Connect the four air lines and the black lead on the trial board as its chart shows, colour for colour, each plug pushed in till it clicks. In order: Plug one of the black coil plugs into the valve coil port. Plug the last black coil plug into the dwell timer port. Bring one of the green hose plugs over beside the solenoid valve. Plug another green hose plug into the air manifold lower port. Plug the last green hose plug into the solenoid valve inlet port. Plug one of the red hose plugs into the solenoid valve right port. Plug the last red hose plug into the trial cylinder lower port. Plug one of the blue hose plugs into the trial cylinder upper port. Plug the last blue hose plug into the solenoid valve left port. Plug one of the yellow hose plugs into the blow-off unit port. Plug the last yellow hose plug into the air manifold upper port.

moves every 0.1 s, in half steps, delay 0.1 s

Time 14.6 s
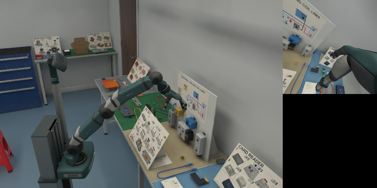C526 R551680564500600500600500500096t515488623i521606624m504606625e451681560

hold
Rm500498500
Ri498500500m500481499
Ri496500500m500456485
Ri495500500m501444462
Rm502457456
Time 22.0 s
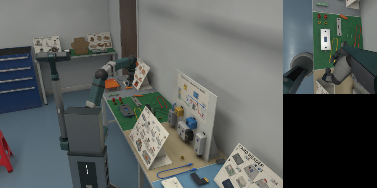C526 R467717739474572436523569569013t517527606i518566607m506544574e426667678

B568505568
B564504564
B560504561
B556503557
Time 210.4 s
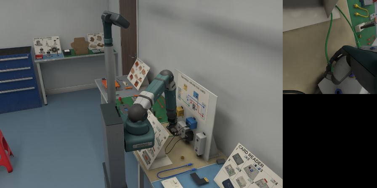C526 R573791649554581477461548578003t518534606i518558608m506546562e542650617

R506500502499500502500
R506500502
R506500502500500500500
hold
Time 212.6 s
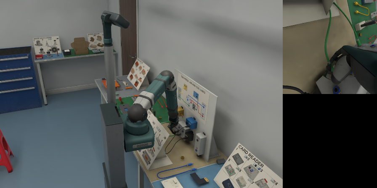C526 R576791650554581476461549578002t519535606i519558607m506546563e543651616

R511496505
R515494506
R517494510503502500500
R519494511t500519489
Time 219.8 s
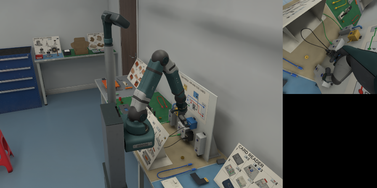C526 R582738600536582456497548588013t517528606i517567608m506543574e530605573

R547498391495520496500
R543498390495518496500
R540500388496518495500
R534500386496518495500
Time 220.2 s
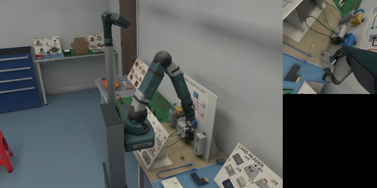C526 R591738578531580450510550586013t517528606i517567608m506543574e532604564

R528502384495518496500
R523502383495518496500
R516504383495518496500
R510504381494518495500
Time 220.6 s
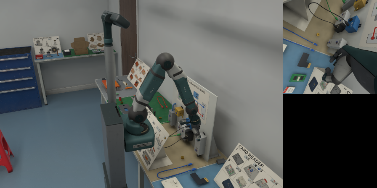C526 R595738555526578443523552582013t517528606i517567608m506543574e535604556

R503504381494518495500
R496506380494518495500
R489506383494518498500
R484506387494518498500
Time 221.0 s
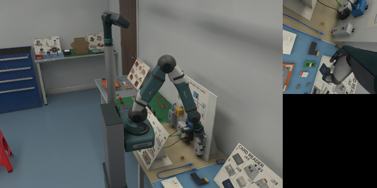C526 R594739535521575438534554577013t517528606i517567608m506543574e535604549

R481506397494516498500
R481506414494512498500
R488504449
R494502478
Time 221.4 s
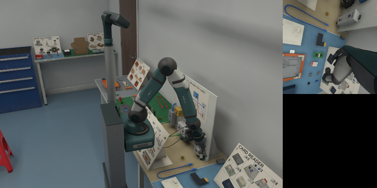C526 R591740516515573433542556571013t517528606i517567608m506543574e536605540

R497500490500502500500
hold
hold
R501500498
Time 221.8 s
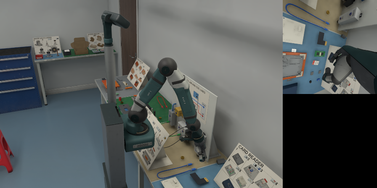C526 R590740515515573433542557571013t517528606i517567608m506543574e535605540

hold
hold
R503500500
hold
R500500500
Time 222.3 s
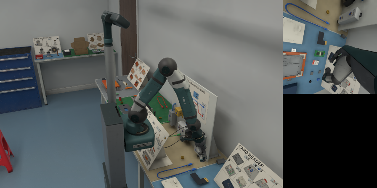C526 R591740515515573433542557571013t517528606i517567608m506543574e536605540

hold
hold
B498500502
B492500506
B483500511
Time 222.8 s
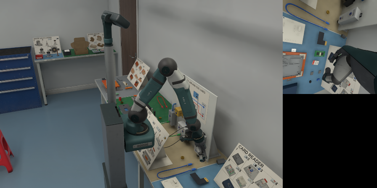C526 R590740515515573433542557571013t517528606i517567608m506543574e534605540

B473500516
B465499522
R497498500 B457499528
B450499531
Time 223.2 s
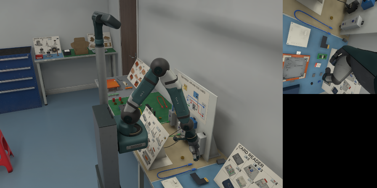C526 R578740518519573434537557573013t517528606i517567608m506543574e521605539

B443498535
B439498540
B434497541
R500500500 B432497542
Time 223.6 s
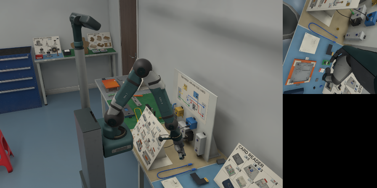C526 R556740520527573437529557577013t517528606i517567608m506543574e497605535

B430497543
B430497543
B430497543
B432497542
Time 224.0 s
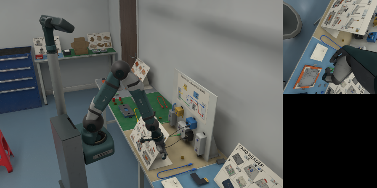C526 R530740520535573441518557580013t517528606i517567608m506543574e470605526

B436498539
B441498536
B446498534
B452498530
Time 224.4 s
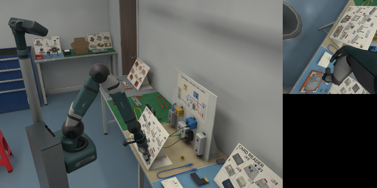C526 R508740517542573445509557582013t517528606i517567608m506543574e448605517

B460499524
B468499519
B477499515
B486499509
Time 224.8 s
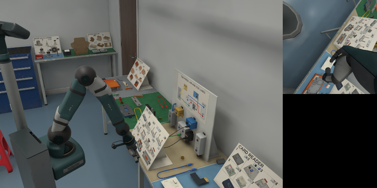C526 R496740514545573448504556582013t517528606i517567608m506543574e436605510

R503502500
B499499505
B500499513
B500499523
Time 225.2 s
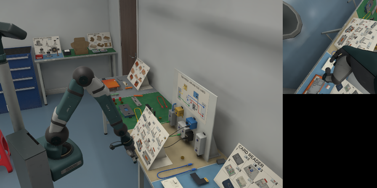C526 R496740515546573449502557582013t517528606i517567608m506543574e435605510

R497498500 B501499531
B500499539
R500500503 B500499546
B500499552
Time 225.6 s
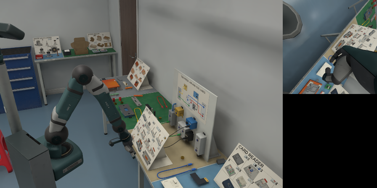C526 R492740527551573454493557582013t517528606i517567608m506543574e433605515

B500499558
B500499564
B501499568
B501499573
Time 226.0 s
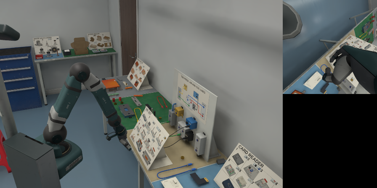C526 R483740546559573465478557579013t517528606i517567608m506543574e427605523

R499500502500498500500 B500499578
B500499580
B501499581
B501499583
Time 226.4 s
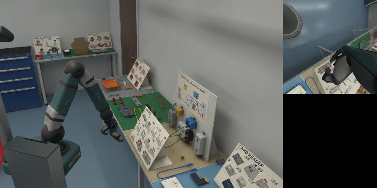C526 R467740567566573480459557572013t517528606i517567608m506543574e418605532

B501499584
B501499583
B501499582
B501499580
